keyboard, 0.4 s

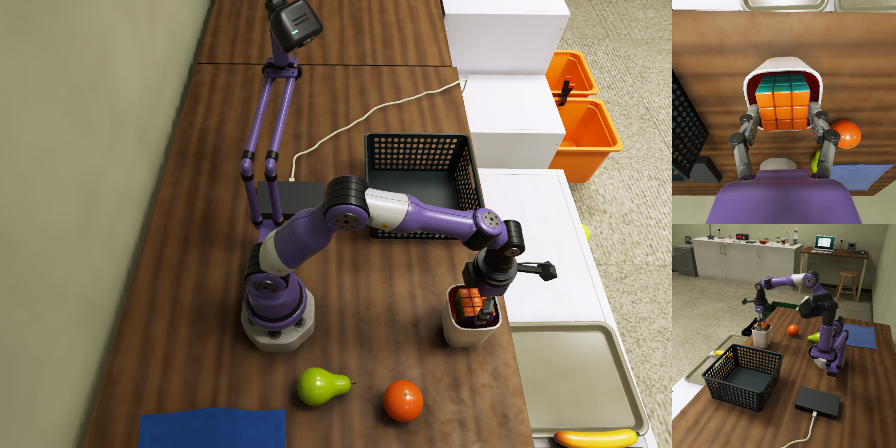R 258 808 403, 0 100 0, 5 0 -100, 56. Camera 934, 0 81 58, 100 0 0

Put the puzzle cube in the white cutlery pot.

> f14 x10
